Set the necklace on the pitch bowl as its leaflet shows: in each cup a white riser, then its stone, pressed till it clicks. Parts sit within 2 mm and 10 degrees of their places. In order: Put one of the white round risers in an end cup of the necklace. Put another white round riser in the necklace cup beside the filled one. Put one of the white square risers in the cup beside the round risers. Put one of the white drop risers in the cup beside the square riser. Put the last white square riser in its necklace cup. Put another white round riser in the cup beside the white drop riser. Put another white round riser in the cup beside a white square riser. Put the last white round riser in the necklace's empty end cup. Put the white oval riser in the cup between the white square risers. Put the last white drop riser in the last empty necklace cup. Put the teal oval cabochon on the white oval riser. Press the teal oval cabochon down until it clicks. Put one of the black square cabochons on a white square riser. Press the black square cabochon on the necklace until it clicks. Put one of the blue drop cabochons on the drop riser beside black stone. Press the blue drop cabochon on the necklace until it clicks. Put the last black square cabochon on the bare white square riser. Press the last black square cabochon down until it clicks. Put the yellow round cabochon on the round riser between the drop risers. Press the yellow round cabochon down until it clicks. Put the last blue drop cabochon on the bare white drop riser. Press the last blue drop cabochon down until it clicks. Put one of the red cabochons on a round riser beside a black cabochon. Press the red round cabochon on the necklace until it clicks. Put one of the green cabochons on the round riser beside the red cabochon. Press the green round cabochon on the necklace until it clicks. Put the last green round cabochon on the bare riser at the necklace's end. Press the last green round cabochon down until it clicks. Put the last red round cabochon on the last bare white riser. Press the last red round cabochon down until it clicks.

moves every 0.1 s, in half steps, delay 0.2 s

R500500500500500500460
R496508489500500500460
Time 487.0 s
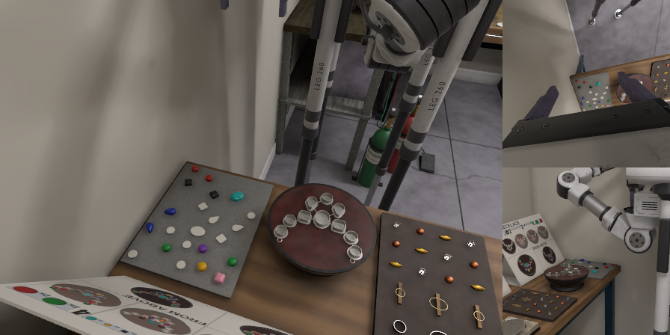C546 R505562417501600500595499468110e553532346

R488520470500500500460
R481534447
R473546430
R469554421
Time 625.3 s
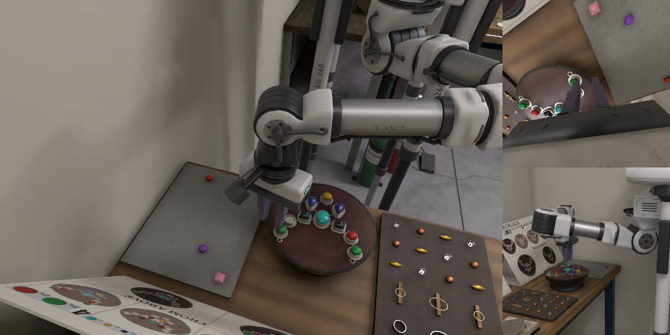C546 R512625339501600499415501553023e601560333

R432506588
R434512587
R434518587e403506498
R434524587e404516500
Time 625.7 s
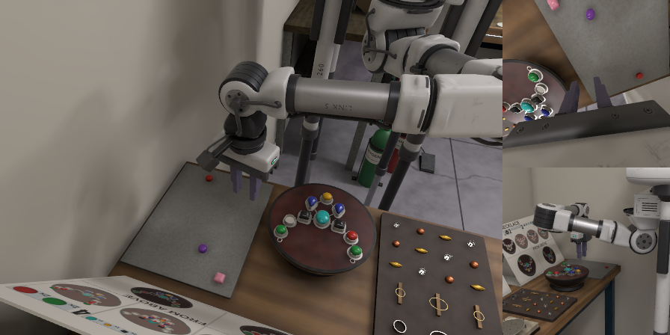C546 R499626356501600499415501553028e584558331

R436532585502500500500e399518507
R441540578
R450548565
R464554550
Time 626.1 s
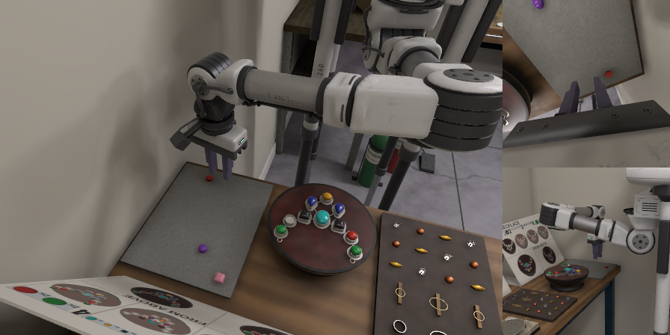C546 R485633374501600500415501553028e563561332

R479546527
R490532510
R498516502
hold
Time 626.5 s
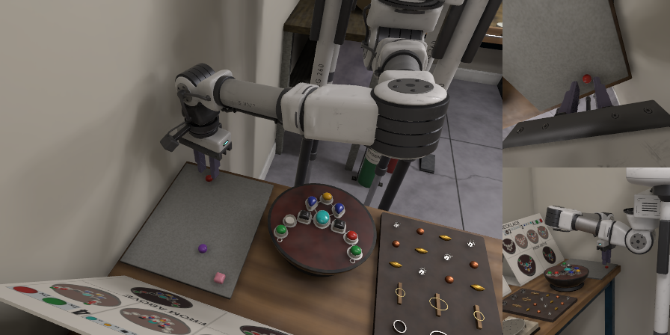C546 R480643381501600500415501553028e553566334

hold
hold
R500512500
R500522500500500500486
R498518500
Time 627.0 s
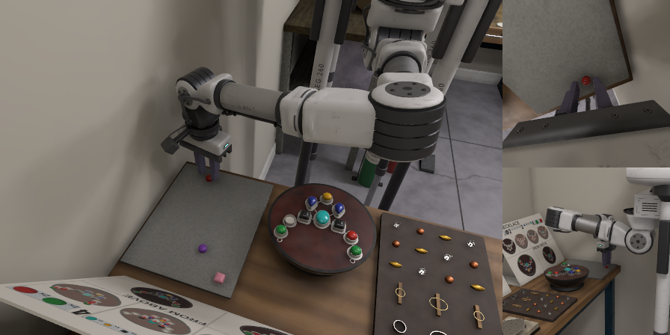C546 R480643381501600500415501553028e553567333

hold
R500502500
hold
hold
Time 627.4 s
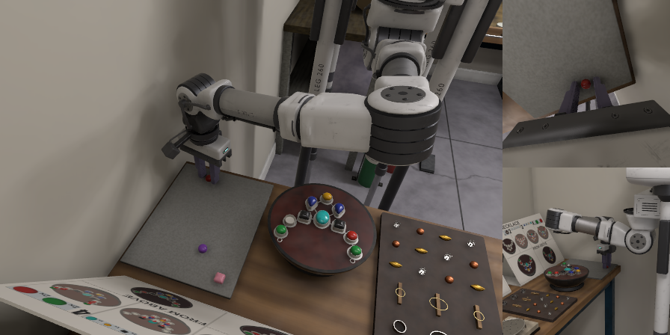C546 R479646381501600500415501553020e553568333

hold
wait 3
R505480495
R514458487
R532446469
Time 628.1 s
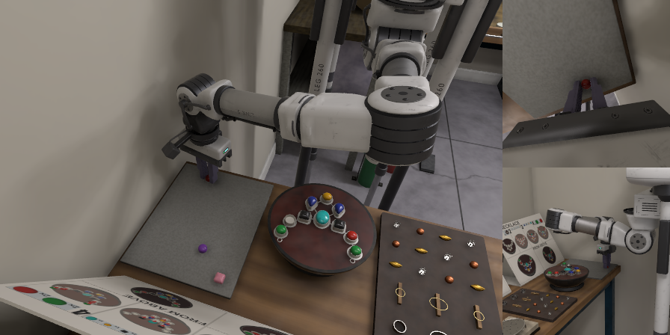C546 R480645381501600500415501553018e554567333

R548444453
R560452443
R563460438
R566470435
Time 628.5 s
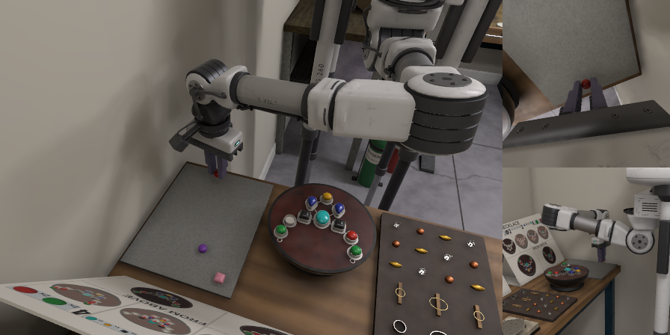C546 R489634372500600500415500553018e568561331

R568474433
R568480433e595500503
R568482433
R570488432
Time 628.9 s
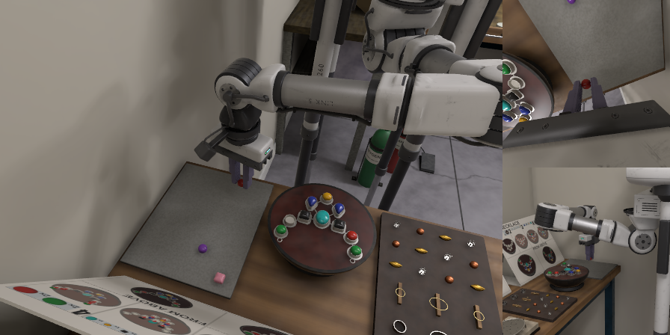C546 R503628358500600500415500553018e589558331

R568490433
R561496440
R553502448
R537508464
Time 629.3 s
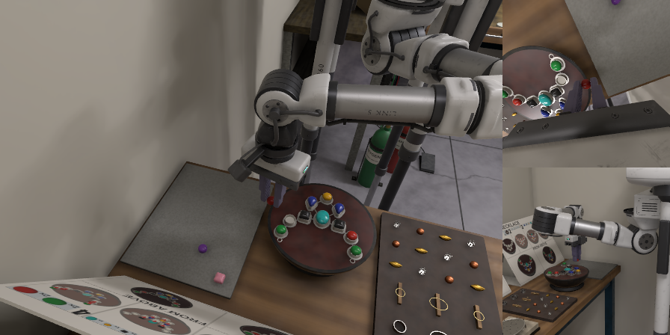C546 R518626344501600500415500553018e607559334

R522510479
R508506490
R502502498
hold
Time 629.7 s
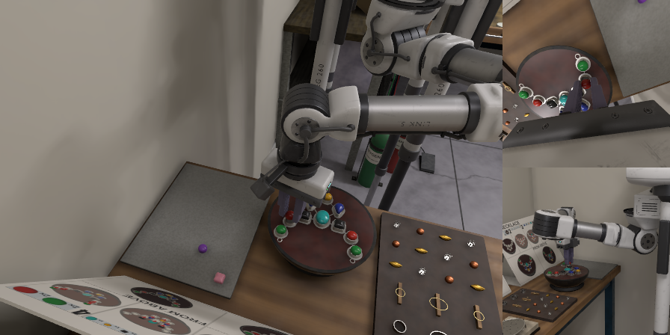C546 R523627339501600500415500553018e613560336

hold
R500506500
R500510500
R500510500
R500504500500500500510
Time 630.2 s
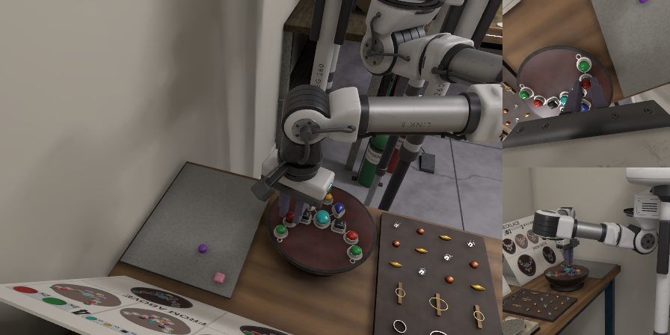C546 R523628339501600500415501553018e612561336

R500500500500500500505
R500500500
hold
hold
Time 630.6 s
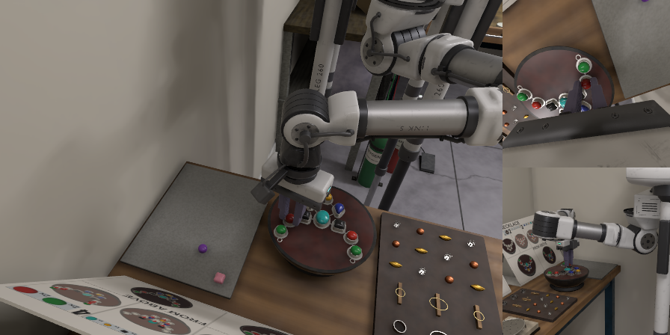C546 R523629339501600500415501553021e612561336

hold
hold
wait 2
R500490500
R498482500
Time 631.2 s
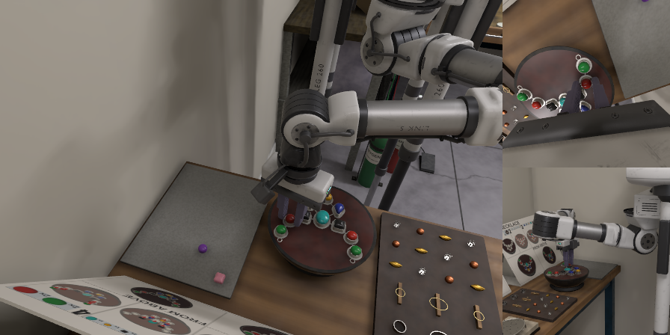C546 R523629339501600500415501553023e612561336

R488484509
R477494515
R482506512
R493512504
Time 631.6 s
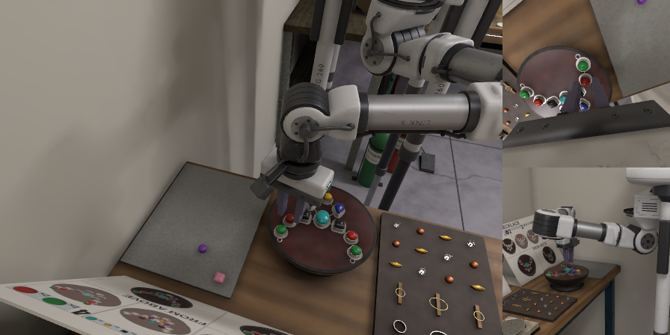C546 R521626340501600500415501553023e610559335

R500514500
R500514500
R500514500
hold
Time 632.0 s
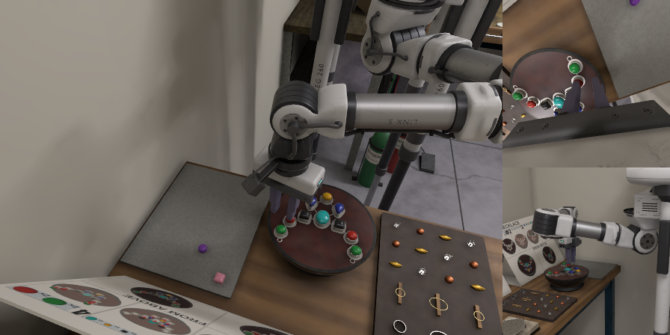C546 R520627341501600500415501553023e609560335

hold
R500502500
R500488500500500500540
R500462502500500500540
R504436507500500500540
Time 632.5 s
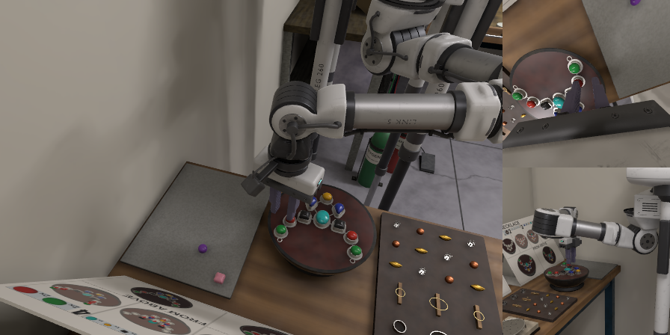C546 R520627341501600500415501553023e608559335

R509422523500500500540
R515418542500500500540e513466516
R521428563500500500540
R525444572500500500540
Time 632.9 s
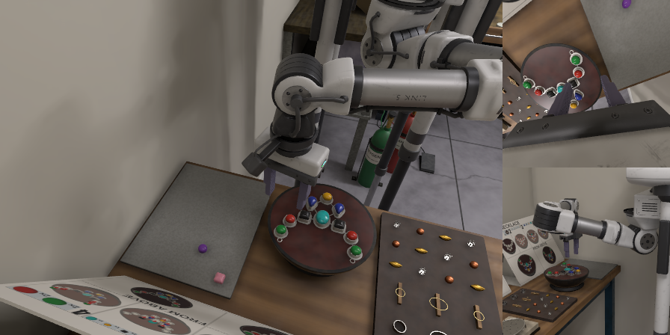C546 R521613345501600499415502553063e610552338

R522466569500500500538
R517482554
R510494531502500500500
hold
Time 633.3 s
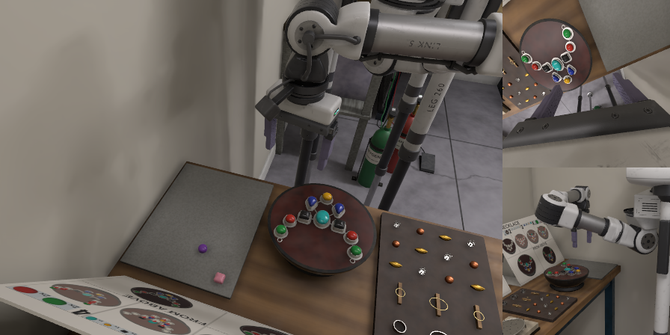C546 R526603359501600498415502553108e613546341

hold
hold
R500500500
hold
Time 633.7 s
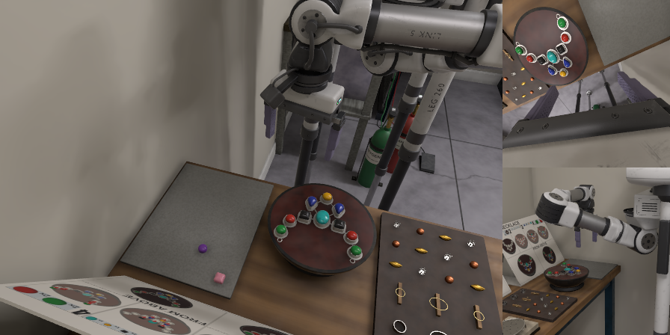C546 R526602361501600499415501553110e614546341

hold
hold
hold
hold
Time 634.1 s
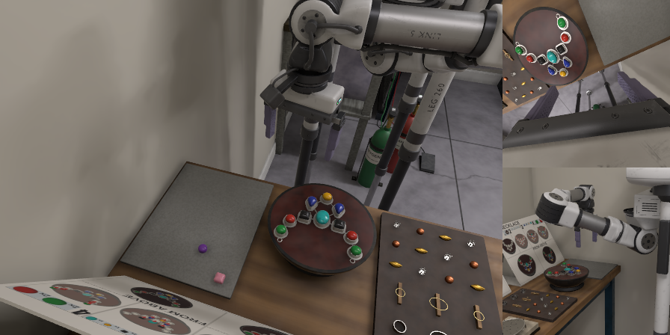C546 R526602361501600499415501553110e614546341

hold
hold
hold
hold
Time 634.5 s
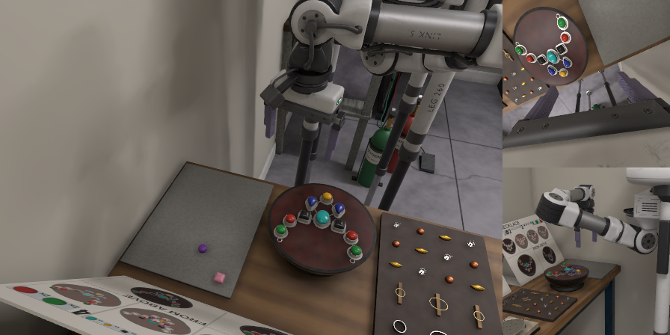C546 R526602361501600499415501553110e614546341

done
